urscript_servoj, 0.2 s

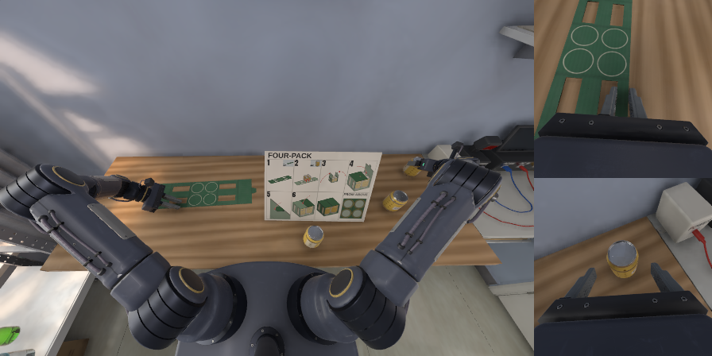R joints 39 53 -27 49 58 36 111, 580 -713 99, 67 -23 -71, -32 -95 0, 95. L joints 45 49 -1 77 21 72 38, 430 397 16, 5 -70 -71, -100 -6 -1, 20. Torso joints 572. Base. Head 0 53. Camera 47 0 717, 60 0 -80, 0 -100 0
servoj([0.6753, 0.9320, -0.4761, 0.8603, 1.0092, 0.6198, 1.9318]) # right
rq_move(35) # right
servoj([0.7823, 0.8555, -0.0163, 1.3421, 0.3683, 1.2492, 0.6562]) # left
rq_move(209) # left
set_torso([0.572])
set_base([0.000, 0.000, 0.0000])
set_head([0.0000, 0.9233])

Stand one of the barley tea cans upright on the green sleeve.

servoj([0.6929, 1.0406, -0.4939, 0.7114, 0.9977, 0.6366, 2.0020]) # right
servoj([0.8132, 0.8283, -0.0350, 1.3879, 0.2982, 1.2911, 0.5601]) # left
rq_move(224) # left
